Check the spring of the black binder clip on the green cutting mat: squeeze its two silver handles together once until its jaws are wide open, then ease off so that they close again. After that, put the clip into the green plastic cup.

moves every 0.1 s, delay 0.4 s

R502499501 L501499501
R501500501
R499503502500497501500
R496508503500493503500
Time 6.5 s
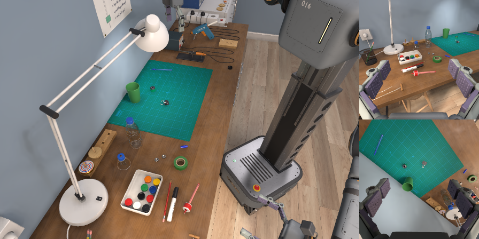C549 R496620495500600500547500412106e559556547 L549666307420507560560504580106e630628337

R491515504500487504500
R487523505500482506500
R482530506500477508500
R480537506501472510500
R477542507502467512500
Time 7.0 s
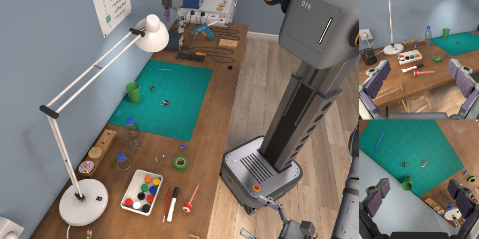C549 R494623496498600500554502416106e559559547 L549667306420507560560504580106e630628337

R477547506504463513500
R477552505506460514500e502551505
R479556504509457516500e505554502 Le499500500
R482558502511455517500
R485558499514454518500
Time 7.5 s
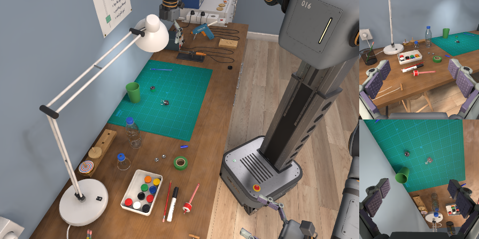C549 R484640498484599498584513447106e557577550 L549667306420507560560504580106e630628337

R489558497516454519500
R492556494519455519500
R496553491521456519500 L502498501
R500549486522458519500
R504544483523460519500
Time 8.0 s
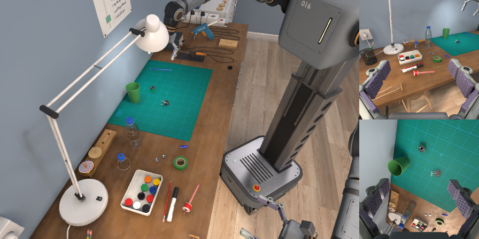C549 R475666499463593496591538516106e561602550 L549667307420507560560504580106e630628337

R506539480524462518500
R509535478525466517500
R510530476524469515500
R512525476523473514500
R512520477521476512500
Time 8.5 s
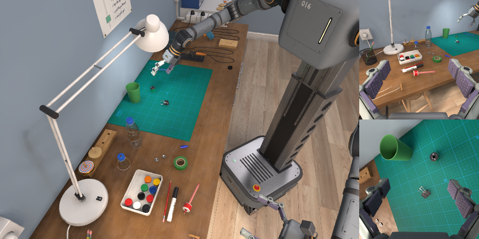C549 R474688493442581494548540578106e575629541 L549666306420507560560504580106e630628337

R512516479519480510500
R511512482516484508500
R509509485512488506500
R507505490508491504500
R504503495504495502500
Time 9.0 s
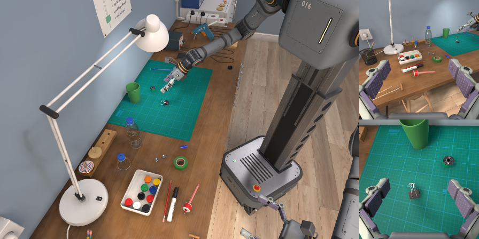C549 R479699483429570493504513599106e588644528 L549666306420507560560504580106e630628337

hold
R501500500
hold
hold
hold
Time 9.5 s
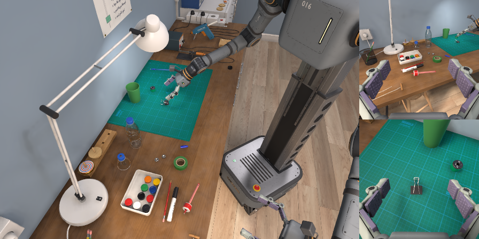C549 R481702478426567493490500600106e592648523 L549666306420507560560504580106e630628337

hold
R501498502
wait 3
R499501499500500500460
R497502498500500500460
R494505498500500500460
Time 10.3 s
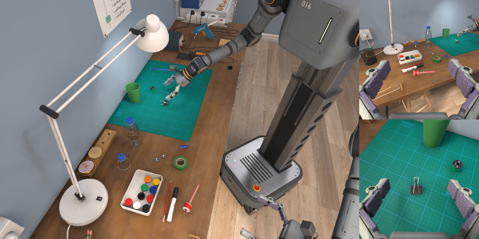C549 R481702478426567493490500600106e592648523 L549666306420507560560504580106e630628337

R493506498500500500460
R492507497500500500460
R493508497500499500460
R493508497500499500460
R495509498500500500460
R496509499500500500469
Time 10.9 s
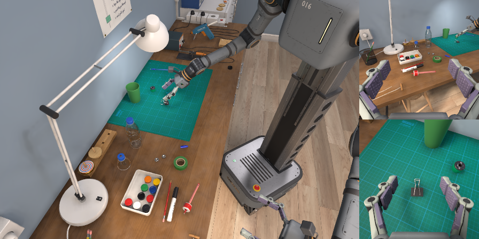C549 R479704477426567493490500600068e591649519 L549666306420507560560504580106e630628337

R497509499
R498508500
R499507500
R500508501
R501509501
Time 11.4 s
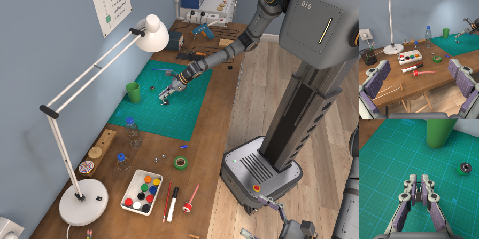C549 R476708476426567493490500599002e589651516 L549666306420507560560504580106e630628337

R501510501
R501512501500500500500
R501515501
R501516501
R502516502
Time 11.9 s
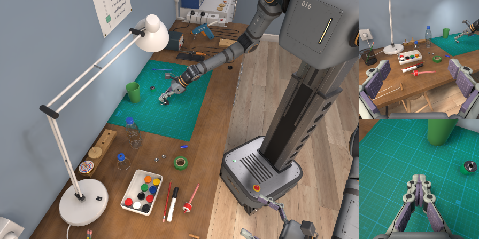C549 R475711476426567492489500599000e588652513 L549666306420507560560504580106e630628337

R503515502
R503514502
R502513502
R502512502
hold
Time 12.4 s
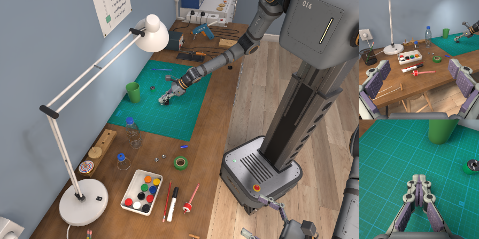C549 R475714476425565492489499599000e588652512 L549666306420507560560504580106e630628337

hold
hold
hold
R505507503
R506503503
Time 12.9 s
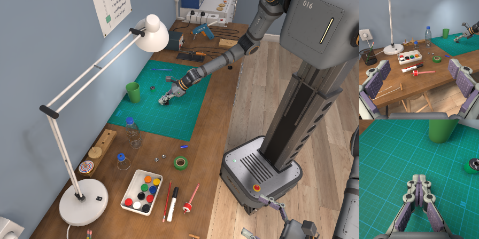C549 R475715476424565492489499599000e588652511 L550666306420507560560504580106e630628337

R505499503
R504495503
R504494503
R504493503
R503494503
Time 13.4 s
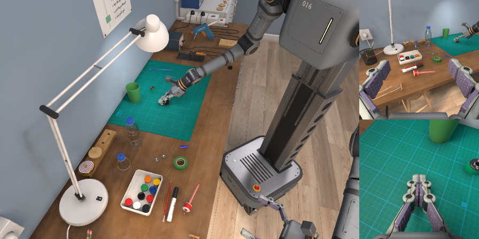C549 R475715475425565492489500599000e588652511 L549667306420507560560504580106e630628337

R502495503
R500496502
hold
hold
hold
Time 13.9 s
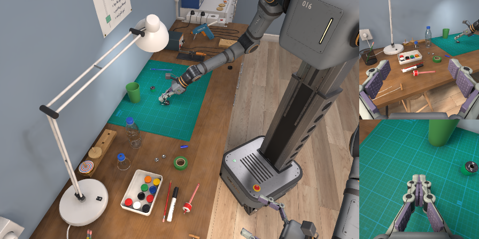C549 R476711476426567492489500599000e589652514 L549666306420507560560504580106e630628337

hold
R501499501500500500529
R500499501
hold
R499501500
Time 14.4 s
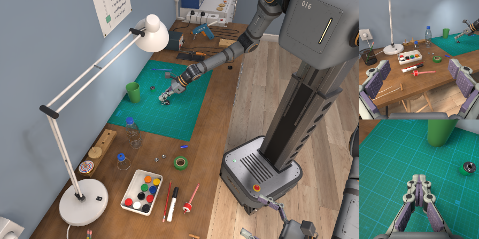C549 R475710476426567492490500599000e588651514 L549666306420507560560504580106e630628337

R499505500
R499508500
R500509501
R501508501
R501505501
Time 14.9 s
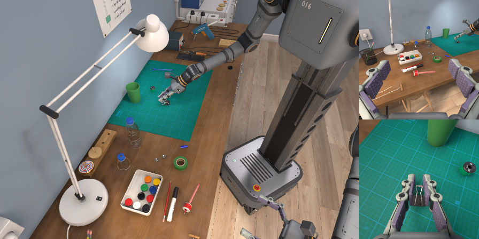C549 R475710476426567492490500599023e588651514 L549666306420507560560504580106e630628337

hold
hold
hold
R503499501
R505499501
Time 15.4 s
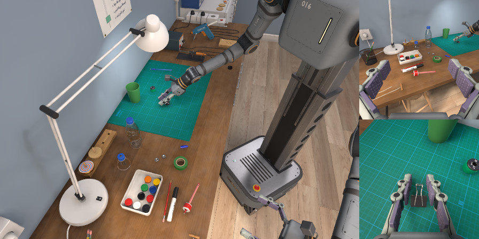C549 R475714476426567492490500599029e588652512 L549666306420507560560504580106e630628337

hold
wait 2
R501500501500500500471
hold
R501499501
hold
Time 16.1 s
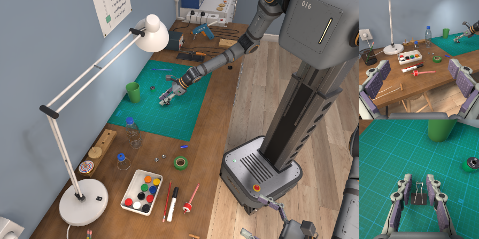C549 R476714476426567492489500599029e589652513 L549666306420507560560504580106e630628337

hold
hold
hold
hold
R500491501
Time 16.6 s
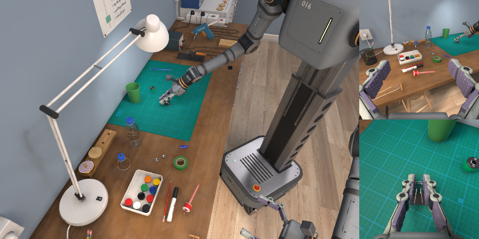C549 R476714476426567492489500599015e589652513 L549666306420507560560504580106e630628337

R498481501500501501500
R492468502500503504500
R485460504500506506500
R475455506500507508500
R466455508500508509500
R458459509500508510500
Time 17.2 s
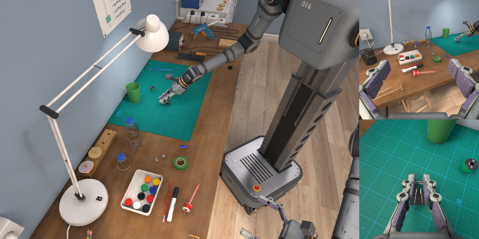C549 R476711476426567493490499599014e589651514 L549666306420507560560504580106e630628337

R453463510501508510500
R450469511501509510500
R448475512500509510500
R450484511500508509500
R455492510500506508500
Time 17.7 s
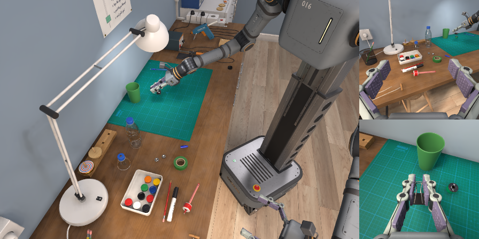C549 R462692479418557501501499600014e579650514 L549666306420507560560504580106e630628337

R466498507500505506500
R476501505500504504500
R488502502
R496501501
R500500501500500501500
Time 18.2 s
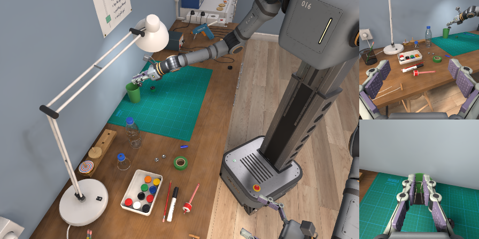C549 R441684484412546511512499599014e567647506 L549667306420507560560504580106e631628337

hold
hold
hold
R502507501
R503514501
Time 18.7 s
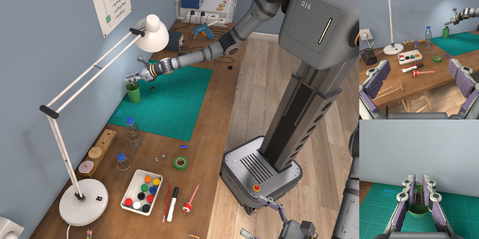C549 R434684485411543514516500599014e562646501 L549667306420507560560504580106e631628337

R503520501
R502521500
R501519500
R501515500
R501508501
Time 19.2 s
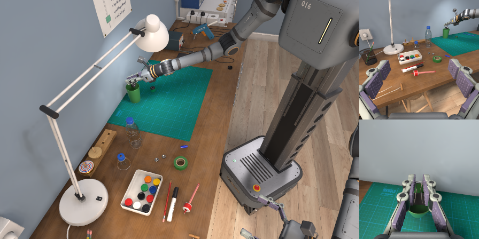C549 R434687485411542515516500599014e562646500 L549666306420507560560504580106e631628337

hold
hold
hold
hold
R501499500500500500510
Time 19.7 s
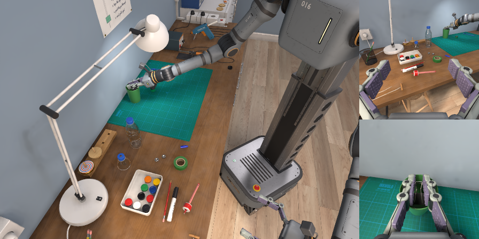C549 R434695485410542514516500599014e561646497 L549667306420507560560504580106e631628337

R501499500500500500507
hold
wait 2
R501499501
R501498501
R501494501
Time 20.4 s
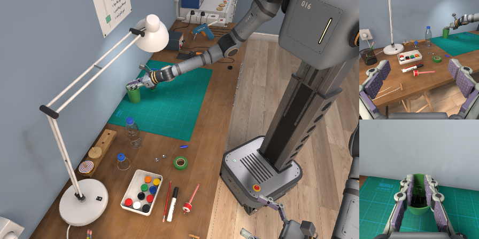C549 R435695485411542514516500599024e561646497 L549667306420507560560504580106e631628337

R501489501
R501484501
R501481501
R501485501
hold
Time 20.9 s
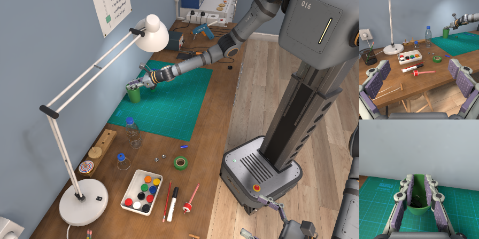C549 R435694485411542514516500599021e561646497 L549667306420507560560504580106e631628337

hold
hold
R506487501500500500540
R514475501500500500540
R530468502500500500540
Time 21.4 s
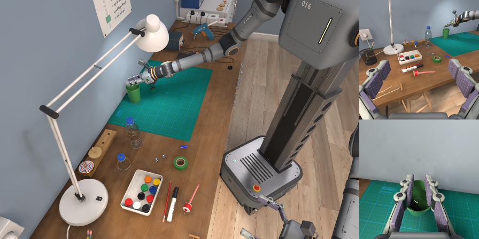C549 R435689485411542514516500599021e562646500 L549666306420507560560504580106e630628337

R542470503500500500540
R545478503500500500540
R538486502500500500537
R523493501
R510497501
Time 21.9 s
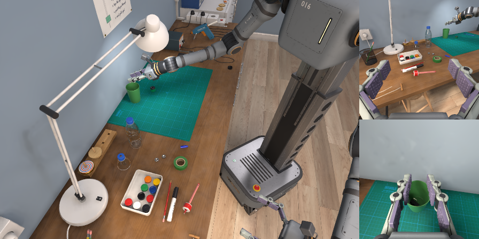C549 R443680485411543514516500599043e570648508 L549667306420507560560504580106e630628337

hold
hold
hold
hold
hold
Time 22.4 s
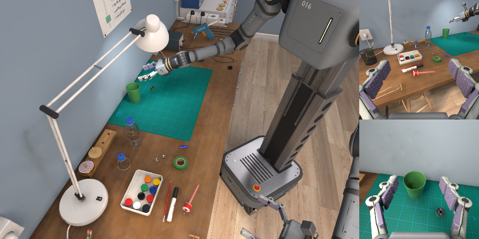C549 R453676485411543514516500599080e577648515 L549666306420507560560504580106e630628337

hold
hold
hold
hold
hold
